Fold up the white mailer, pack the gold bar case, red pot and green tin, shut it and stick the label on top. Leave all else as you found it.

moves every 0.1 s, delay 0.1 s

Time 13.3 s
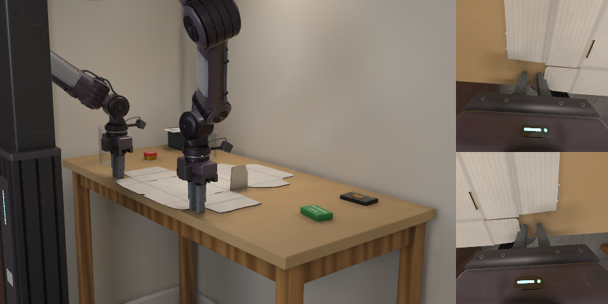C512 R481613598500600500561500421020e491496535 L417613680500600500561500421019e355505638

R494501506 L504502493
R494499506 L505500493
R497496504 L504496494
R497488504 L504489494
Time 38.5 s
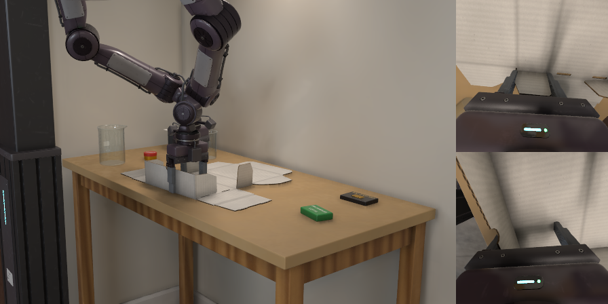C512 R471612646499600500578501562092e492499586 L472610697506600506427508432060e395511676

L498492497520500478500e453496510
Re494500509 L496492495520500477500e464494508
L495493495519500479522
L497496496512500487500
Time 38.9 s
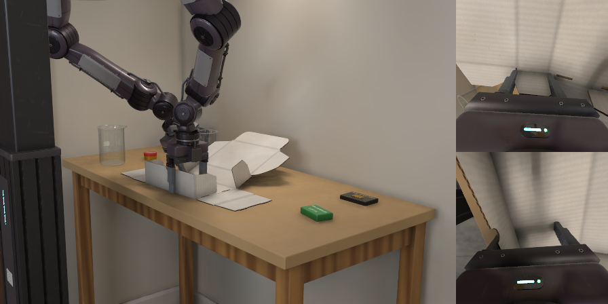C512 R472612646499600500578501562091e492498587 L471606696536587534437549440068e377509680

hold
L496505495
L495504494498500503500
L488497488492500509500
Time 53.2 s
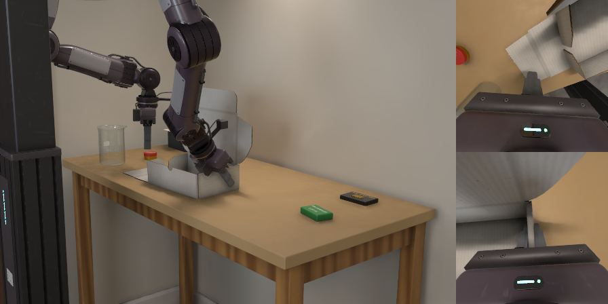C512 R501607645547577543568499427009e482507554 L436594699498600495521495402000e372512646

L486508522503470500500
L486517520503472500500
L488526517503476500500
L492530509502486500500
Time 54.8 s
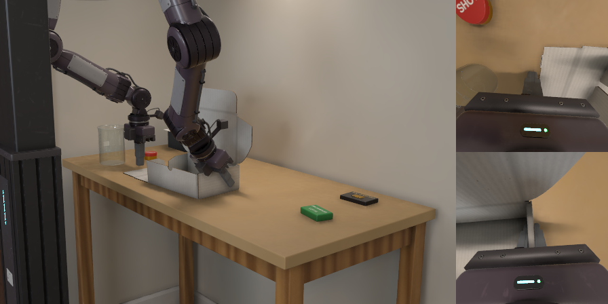C512 R501607645547577544568500427009e482507554 L429610710500600500568500426000e372513655

L501511497
L503509495
L505503493
L505500493500500499500
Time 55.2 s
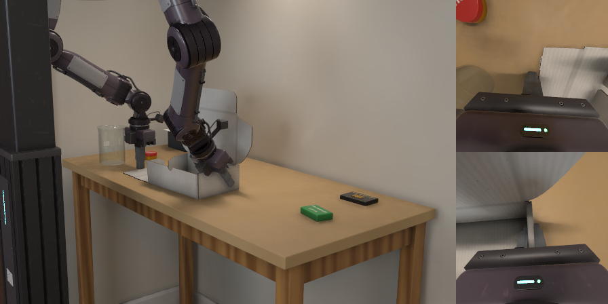C512 R501607645547577544568500427009e482507554 L429613710499600500568501427000e371512659

L504498494
L502492497
L503486496
L504483494
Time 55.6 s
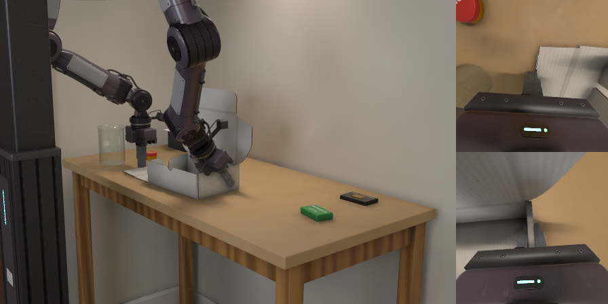C512 R501607645547577543568500427009e482507554 L430610708500600500568500427000e371512657

L506483492
L508483489
L510484487
L512486485
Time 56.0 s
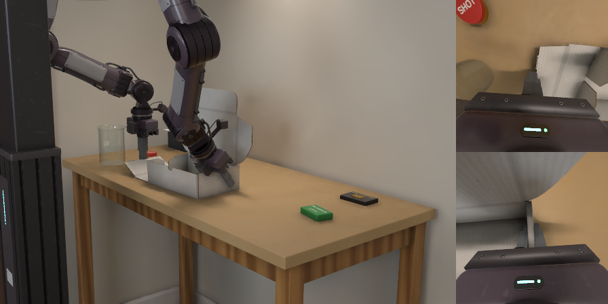C512 R501607645548577543568499427009e482507554 L433602706500600501568501427000e369512653

L514488483
L516491480
L519495477
L519501478497500498500
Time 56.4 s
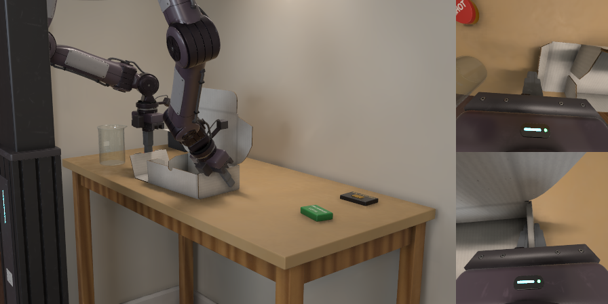C512 R501607645548576544568499427009e482507554 L439598699500600500568500427000e369512652

L517507481494500495500
L512515497492500492500e521503495
L508521514491500491500
L507524522491500492500
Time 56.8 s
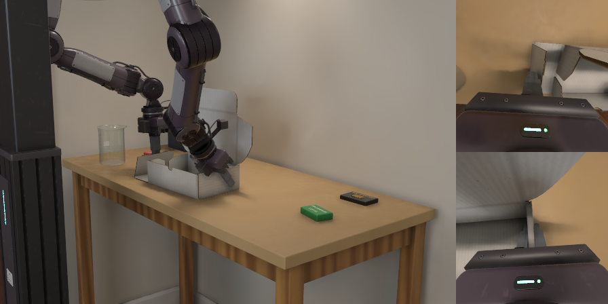C512 R501607645547576544568500427009e482507554 L444602696508599492568489427000e374513649

L507525520492500493500
L507518510496500495500
L505509500499500498500
L504496495501499496500
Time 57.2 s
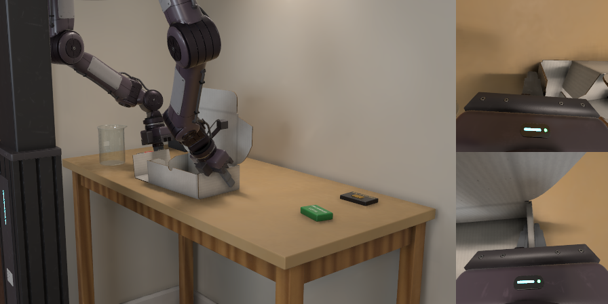C512 R501607644548576543568499427009e482507554 L448612702517597482566476429000e386514657

L503486495502498493500
L504480493504498490500
L506478491507497489500
L510476487508496489500
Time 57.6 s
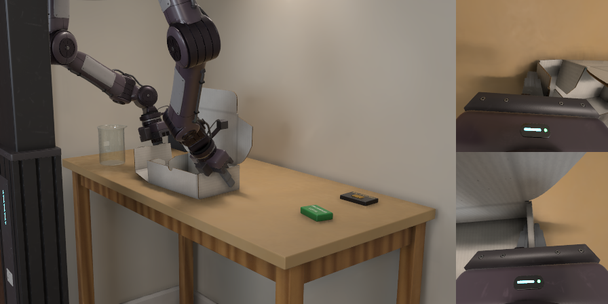C512 R501607644548576543568499427009e482507554 L449606701528595488565472429000e383514651

L514475483509495488525
L514478483509496488500
L511483486509496490540
L508489490509496491540
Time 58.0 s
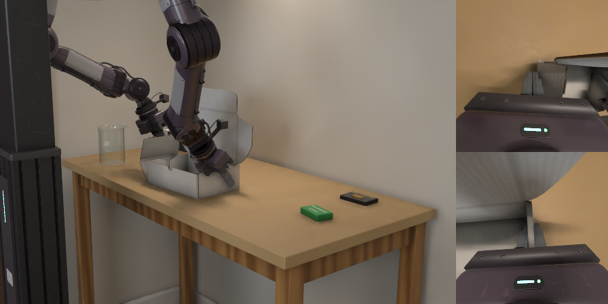C512 R501607645548576544568499427009e482507554 L454596696544590503565471430007e374511638

L507493491508496491540
L510497488507497492500e491494488
L514499484506498493500e490495494
L518502478507498495500e495496494
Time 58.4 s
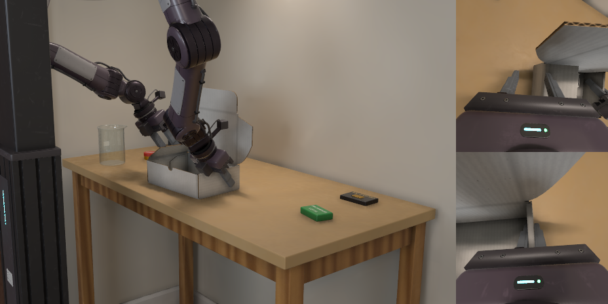C512 R501607644547576544568500427009e482507554 L458594691554583516565471430054e369508630

L522505474507498497500e500498494
L516512479511498501500e501501501
L506517491516499504500
L497523500518499507500
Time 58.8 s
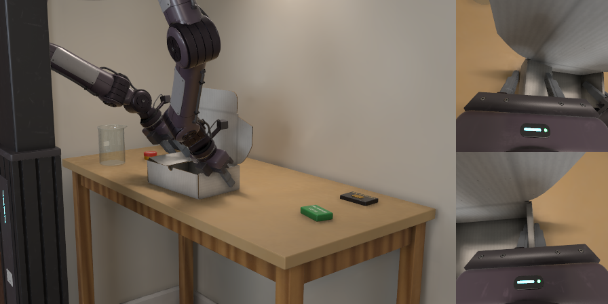C512 R501607644548576544568500427009e482507554 L465597683555578529567480428055e367507629

L493527505516499508500e516507508
L488521509514499510500e509507513
L485510513512500510460e504505511
L491498509507500506460
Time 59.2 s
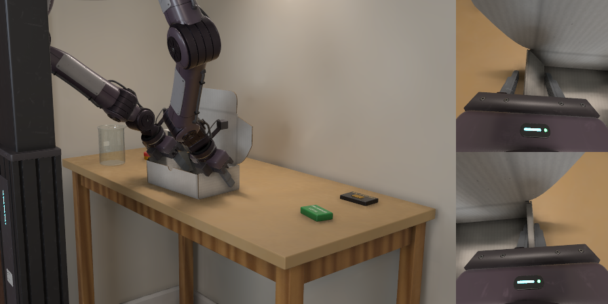C512 R501607645547576544568500427009e482507554 L462605685545575549567507427055e372509633

L495498504502500503460
hold
L497500502500499501466
L496500504
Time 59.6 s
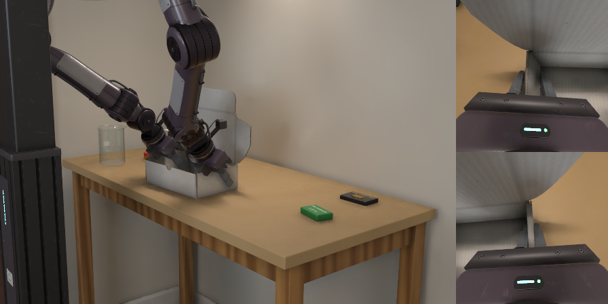C512 R500607646547576545568501427009e481508554 L462605686543575550567510427020e372509633

hold
hold
L498501501502499501500
L498505501502499501495
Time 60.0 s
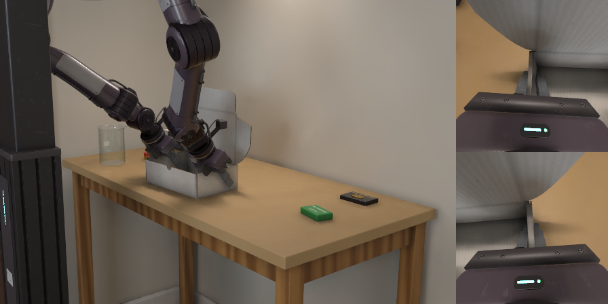C512 R500607646547576545568501427009e481508554 L462605686544575549567509426016e372509633

L498511501
L498515501
L499517499501499502503
L499517499
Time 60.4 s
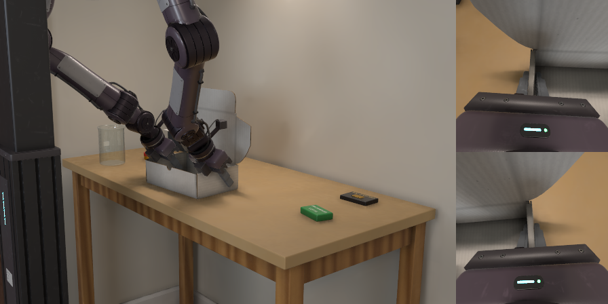C512 R500607645547576544568500427009e481507555 L461607687544575550568509427014e373510634

hold
hold
hold
hold
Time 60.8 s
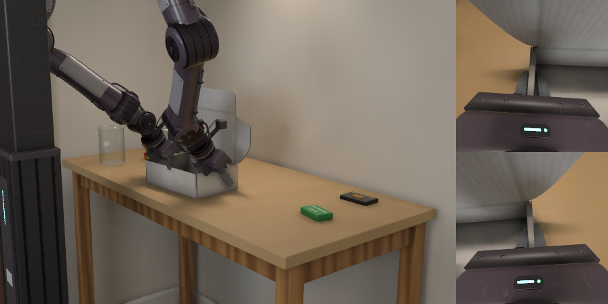C512 R500607645547576544568500427009e481508555 L461608687541577549567510427017e375510634

hold
L502503500500500495507
L503494500497500492517
L502481500498500492500
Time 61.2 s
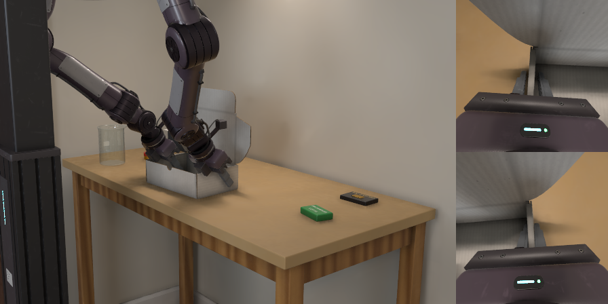C512 R500607645547576544568500427009e481508555 L461608686543578546568507427031e374510634

L499468499501502495540
L487459494505510503540
L477456492510518510540
L476458492513523513529
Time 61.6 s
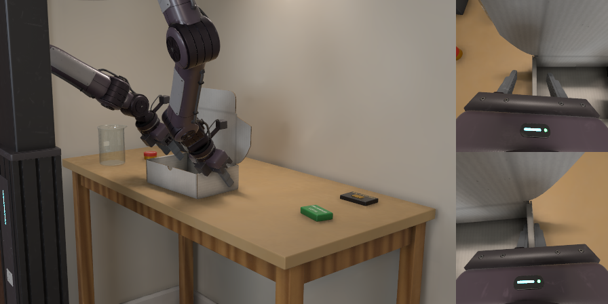C512 R501607645548576544568500426009e481508554 L456591685547576544556513418077e358505632

L480462494514524513500
L488468499514524514500
L496472504514524514500
L501475507514524514500
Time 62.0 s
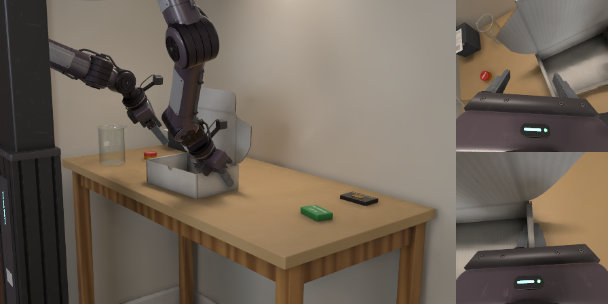C512 R501607645548576544568500426009e481508554 L450578684547577543524536410091e347501638

L504476508514524514500
L504476508514524514500
L504477508514524514500
L504477508514524514500
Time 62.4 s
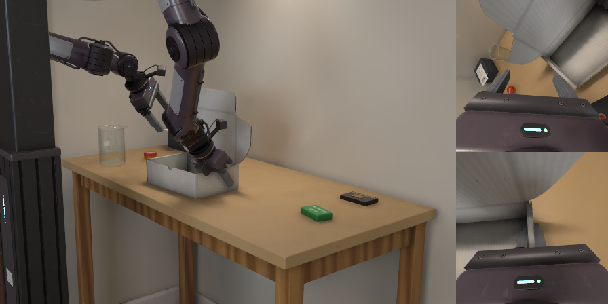C512 R501607645548576544568500426009e481508554 L452567688546578542482555419091e343500649

L506477509513523514500
L516480510508521515500
L527484509503517515500
L536489496499510512500
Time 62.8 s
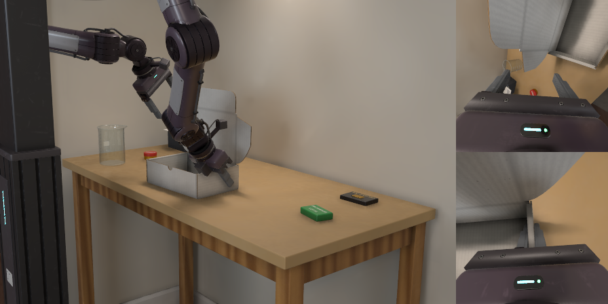C512 R501607645548576544568500426009e481508554 L457558692543581539445558440091e346502662

L540496481496503507500
L534499475497500503500
L524499477499500501460
L511499486500500500460
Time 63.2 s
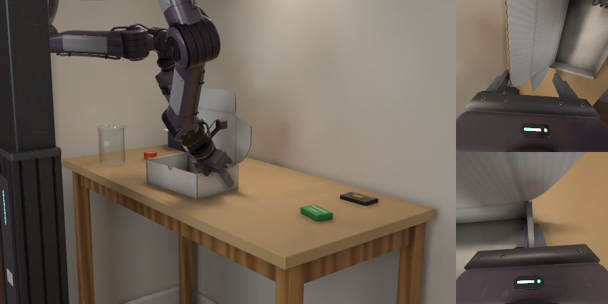C512 R501607645547576544568500426009e481508554 L472557685537587534436550441091e365509670

L503499494500500500460
hold
hold
L500500500500500499460
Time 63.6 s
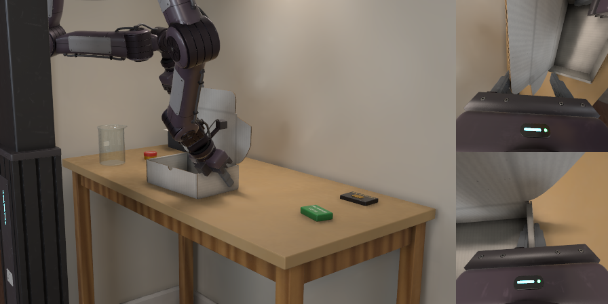C512 R501607645548576544568500426009e481508554 L474556683536587534436550441071e370510673

L499500500500500500460
L499500499500500500460
L500500499500500500465
hold
